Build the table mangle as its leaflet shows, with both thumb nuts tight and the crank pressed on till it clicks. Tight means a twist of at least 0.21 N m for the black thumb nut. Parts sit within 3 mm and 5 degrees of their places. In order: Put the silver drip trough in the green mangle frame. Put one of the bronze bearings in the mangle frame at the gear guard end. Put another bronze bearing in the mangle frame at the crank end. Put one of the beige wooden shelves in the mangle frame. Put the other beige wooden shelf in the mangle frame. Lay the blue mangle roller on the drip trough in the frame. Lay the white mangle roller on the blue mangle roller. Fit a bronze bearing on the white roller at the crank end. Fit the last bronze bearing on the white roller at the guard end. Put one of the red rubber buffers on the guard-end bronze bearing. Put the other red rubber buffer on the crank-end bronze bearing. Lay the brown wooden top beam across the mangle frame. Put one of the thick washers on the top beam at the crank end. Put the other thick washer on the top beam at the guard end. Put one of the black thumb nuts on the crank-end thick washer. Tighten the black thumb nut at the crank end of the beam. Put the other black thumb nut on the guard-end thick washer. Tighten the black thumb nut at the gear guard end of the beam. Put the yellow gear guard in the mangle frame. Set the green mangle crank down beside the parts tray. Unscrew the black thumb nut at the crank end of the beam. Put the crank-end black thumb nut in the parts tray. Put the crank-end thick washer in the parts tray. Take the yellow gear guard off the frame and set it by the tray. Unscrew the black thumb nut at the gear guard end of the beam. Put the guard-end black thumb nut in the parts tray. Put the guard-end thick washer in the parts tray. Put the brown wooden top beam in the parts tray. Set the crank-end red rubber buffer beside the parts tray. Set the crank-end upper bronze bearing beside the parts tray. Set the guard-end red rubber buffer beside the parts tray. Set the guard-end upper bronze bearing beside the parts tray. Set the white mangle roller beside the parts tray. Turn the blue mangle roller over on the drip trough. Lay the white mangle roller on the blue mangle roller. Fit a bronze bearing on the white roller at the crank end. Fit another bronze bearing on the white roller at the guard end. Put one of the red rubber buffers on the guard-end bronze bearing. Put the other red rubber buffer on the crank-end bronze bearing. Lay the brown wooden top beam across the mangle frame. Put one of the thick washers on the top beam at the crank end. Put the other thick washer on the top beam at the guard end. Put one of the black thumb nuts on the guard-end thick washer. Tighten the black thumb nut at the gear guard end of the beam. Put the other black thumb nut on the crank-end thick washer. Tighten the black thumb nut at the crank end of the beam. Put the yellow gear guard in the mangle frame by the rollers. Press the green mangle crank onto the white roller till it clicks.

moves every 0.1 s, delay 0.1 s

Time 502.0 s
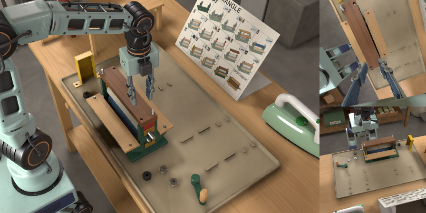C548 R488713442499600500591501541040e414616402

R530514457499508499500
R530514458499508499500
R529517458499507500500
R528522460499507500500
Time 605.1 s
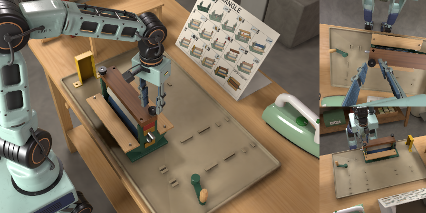C548 R489712450500600499413500550042e417616408

R475479530500486500540
R470493537500485500540
R467503541500485500534
R466507542500484501500
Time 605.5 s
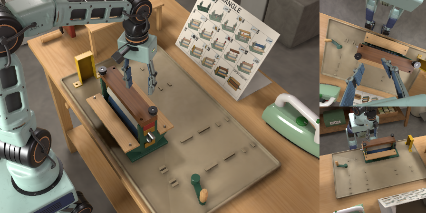C548 R476710466501600499404501529083e415616407

R467509541500485501500
R468509541500485501500
R467508540501485500500
R467508540501485500500e495503520
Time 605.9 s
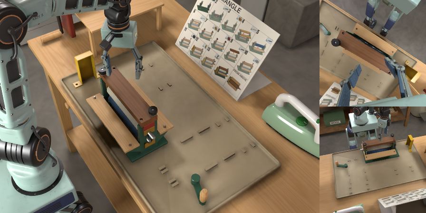C548 R464713481500600499400500509085e414617414

R467508541501484500500
R467508542501484501500
R467508541501485501500
R468508540501485500500
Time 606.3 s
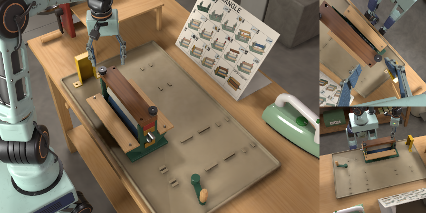C548 R447717501500600499401500483085e412619425

R467508540500485500500
R467508540500485500500
R467509541501485500500
R468509540501485501500
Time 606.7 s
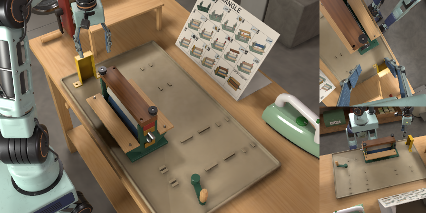C548 R433721519500600499408500461085e410624437

R471513535501486501500
R477518529501488500500
R485519519501491500500
R492518510501493500500
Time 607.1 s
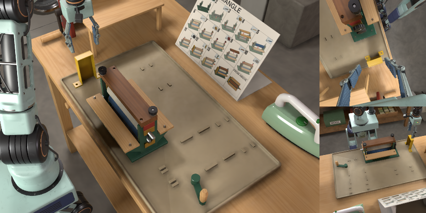C548 R424728530500600499416499446085e408629448

R498513504501496500500
R499508501
R500505500
hold
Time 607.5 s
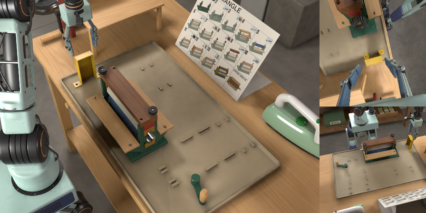C548 R424732530500600499417500444085e407630450

R500501500
hold
hold
R499509499500499500500
R498518498
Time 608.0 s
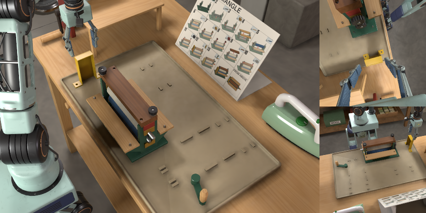C548 R424734530500600499418500443085e407631450

R498522498500499501500
R499520499
R500515500
R500509500
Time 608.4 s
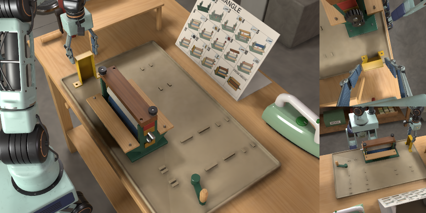C548 R423742530499600499418499443085e408632453

R500505500
hold
hold
R500500500500499500460
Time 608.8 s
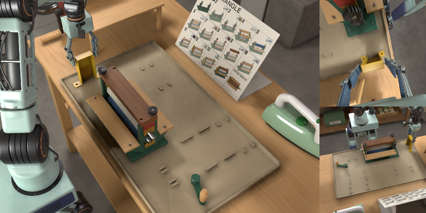C548 R423743530499600499418499443085e408633453

R500500500500499500460
R500500500500500500460
R500500500500500500460
R500500500500500500490
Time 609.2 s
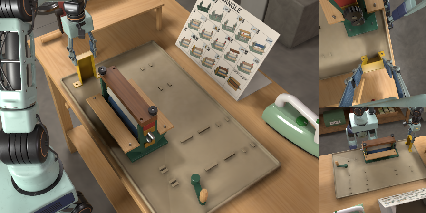C548 R423743530499600499418499442068e408633453

R500500500500500500490
R500499500500500500490
R501494499
R503488496
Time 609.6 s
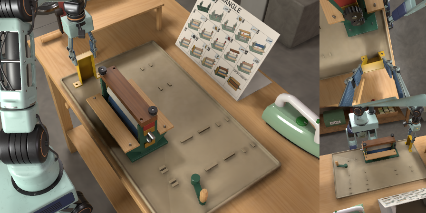C548 R423742530499600499418499442067e408632453

R510484489
R518483480
R525483472
R530484466
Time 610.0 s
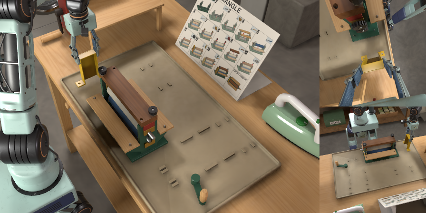C548 R430735522499600500418500442067e410627445

R532486464500501500500
R531489465
R525497470
R518505475
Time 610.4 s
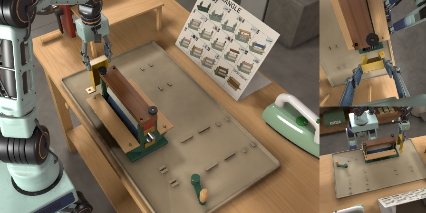C548 R443731507499600501418500443067e413622434

R512506482
R508503488499500500500
R505501494
R502501497
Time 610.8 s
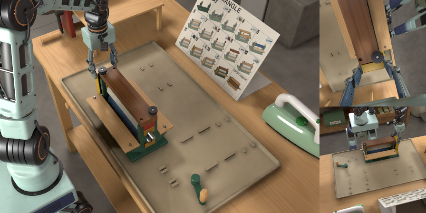C548 R447733501499600500418499443067e414621431

R501500498
hold
hold
R500500500
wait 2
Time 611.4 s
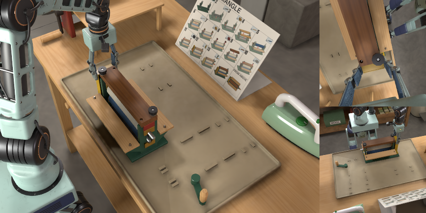C548 R447733501499600500418499443067e414621431

hold
R500501500
R500503501
R500504501
R500504500
R500504500
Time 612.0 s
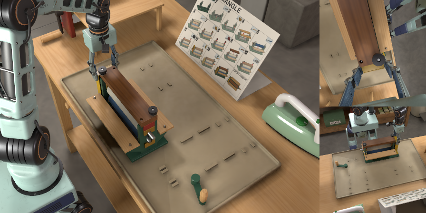C548 R447735501499600499418499443067e414622432

R500505500
R500505500
R500504500
R500504500
